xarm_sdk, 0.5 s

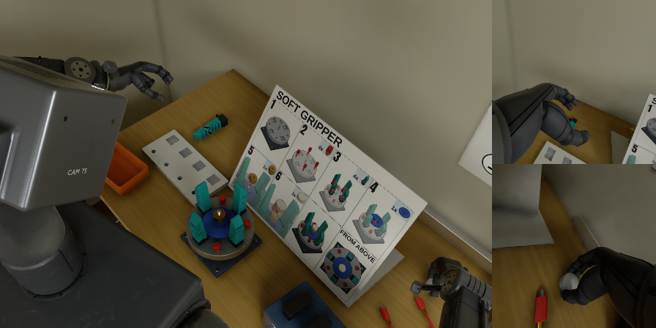R 586 -379 15, 1 0 -100, 97 26 1, 27, tips 12 19 105, 21 58 106, 5 58 106, -9 34 56, -18 33 50. L 565 340 240, 34 -75 -57, -91 -41 0, 47, tips 13 -10 104, 20 -69 106, 5 -69 105, -8 -34 55, -18 -33 50. Base. Camera -18 -283 998, 52 35 -78, 56 -83 0
right.set_servo_cartesian([586.1, -379.3, 14.6, 179.6, 0.0, 105.0])
right.set_gripper_position(283)
right.move_thumb(12.0, 18.7, 104.9)
right.move_index(20.6, 57.8, 106.1)
right.move_middle(5.5, 58.4, 106.0)
right.move_ring(-8.7, 33.9, 55.7)
right.move_little(-17.9, 32.5, 50.3)
left.set_servo_cartesian([564.7, 340.4, 239.9, 179.8, -55.2, -65.6])
left.set_gripper_position(492)
left.move_thumb(13.2, -9.6, 104.4)
left.move_index(20.5, -68.9, 105.5)
left.move_middle(5.3, -68.8, 104.9)
left.move_ring(-8.1, -33.6, 55.5)
left.move_little(-18.2, -32.7, 50.4)
base.move(0.0, 0.0, 0.0)

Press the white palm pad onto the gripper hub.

right.set_servo_cartesian([585.8, -379.5, 13.9, 179.7, 0.0, 105.0])
right.set_gripper_position(92)
right.move_thumb(14.4, 41.2, 97.8)
right.move_index(19.0, 45.6, 102.8)
right.move_middle(4.4, 48.4, 101.7)
right.move_ring(-8.7, 33.9, 52.7)
right.move_little(-17.1, 33.6, 47.3)
left.set_servo_cartesian([564.6, 340.3, 240.0, 179.7, -55.2, -65.6])
left.set_gripper_position(488)
left.move_thumb(13.4, -10.1, 104.3)
left.move_index(20.5, -69.0, 105.5)
left.move_middle(5.4, -68.9, 105.0)
left.move_little(-18.1, -32.7, 50.5)
